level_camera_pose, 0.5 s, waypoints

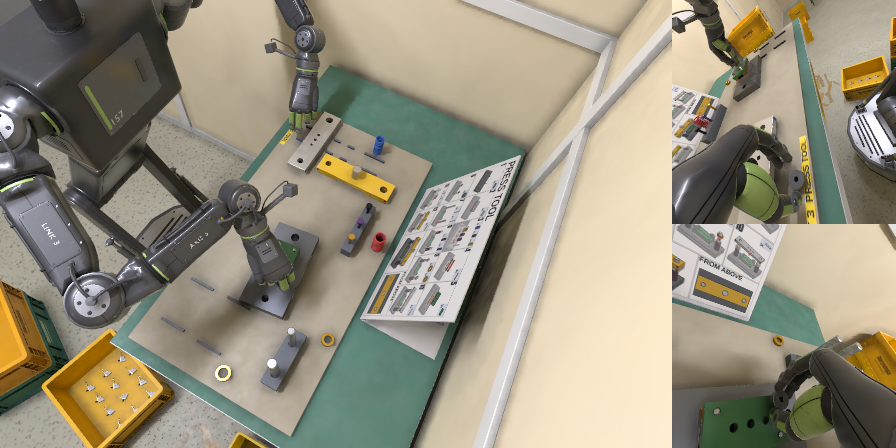R -68 883 332, 0 100 0, 55 0 -84, 17, tips 15 31 124, 23 64 125, 6 62 125, -10 43 56, -22 42 51. L -47 927 820, 0 100 0, 13 0 99, 36, tips 15 -21 125, 24 -72 126, 6 -72 125, -10 -40 66, -21 -39 60. Base. Camera 972, 6 88 46, 100 -7 0
R483721333500600500555500416017t500500500i500500500m500500500r500500500l500500500 L488732455500600500513500599036t500500500i500500500m500500500r500500500l500500500 B500500500

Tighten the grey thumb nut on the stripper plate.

R483721333500600499555500417035t500489500i500510500m500511501r500499502 Li500499500
